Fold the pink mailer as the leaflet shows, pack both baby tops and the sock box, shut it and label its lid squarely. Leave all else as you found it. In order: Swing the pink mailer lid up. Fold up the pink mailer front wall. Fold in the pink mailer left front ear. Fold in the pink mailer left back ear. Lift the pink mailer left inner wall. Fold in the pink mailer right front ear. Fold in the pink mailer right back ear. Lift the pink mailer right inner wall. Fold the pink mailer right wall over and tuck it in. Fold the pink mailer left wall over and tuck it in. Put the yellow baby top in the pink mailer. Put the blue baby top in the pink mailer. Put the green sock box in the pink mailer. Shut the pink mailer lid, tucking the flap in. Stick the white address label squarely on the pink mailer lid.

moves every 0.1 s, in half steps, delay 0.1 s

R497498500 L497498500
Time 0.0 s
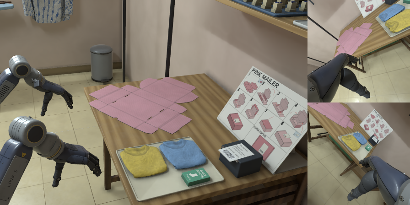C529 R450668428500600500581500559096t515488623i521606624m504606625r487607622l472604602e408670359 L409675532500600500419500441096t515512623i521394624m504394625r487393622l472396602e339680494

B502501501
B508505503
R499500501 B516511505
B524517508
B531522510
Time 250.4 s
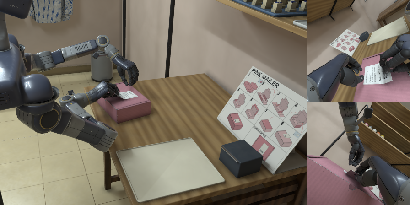C529 R462684589575550543542414528000t514542624i523553626m506554625r490543556l478541551e459681495 L478677603526595483420531551012t515467625i521439625m504440626r488439622l472437609e373657613

R496500499 L519522469
R496500499500502500500 L511514480
R497498497 Le501496501
hold
hold
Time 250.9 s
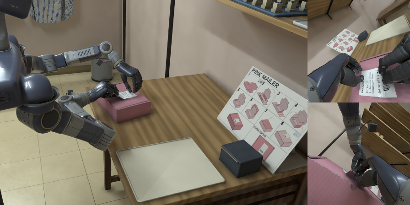C529 R461684589576550542542413527000t514542624i524552625m506554625r490543556l478541551e458680497 L482682597526595483420531551012t515467625i521439625m504440626r488439622l472437609e376659612

R500498497506500503500
R501498496510500507500
hold
hold
R497498503501506499500
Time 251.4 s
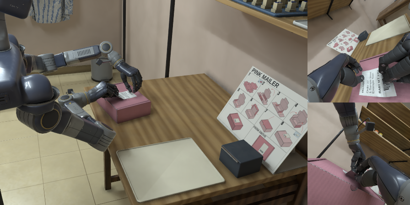C529 R461684589575550544545414523000t515542624i524552625m506554625r490543556l478541551e458681496 L482681597526595483420531551012t515467625i521439625m504440626r488439622l472437609e375659612

R494498506501510499500
R494498506500508500500
hold
hold
hold
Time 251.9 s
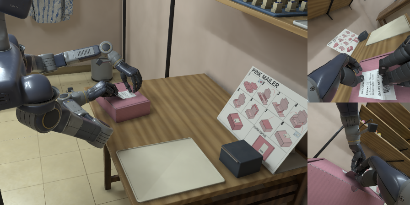C529 R461684590577550540546413520000t514542624i524552625m506554625r490543556l478541551e455680500 L482681598526595483420531551012t515467625i521439625m504440626r488439622l472437609e375659612

L497508500
L496520504500502500500
R500500497t502509498m500494497 L497524503
L499520499
L500518497t499502500
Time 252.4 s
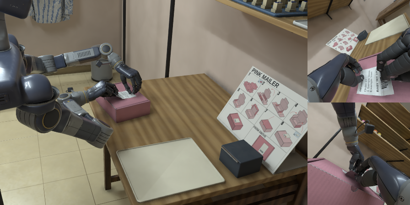C529 R461684590577550540546413520000t514542624i524552625m506554625r490543556l478541551e455680500 L482684598526595483420531552011t516465624i521439625m504440626r488439622l472437609e375661611

L501516496
Lt499505501
Lt499506502
Lt499507502
Lt498508502
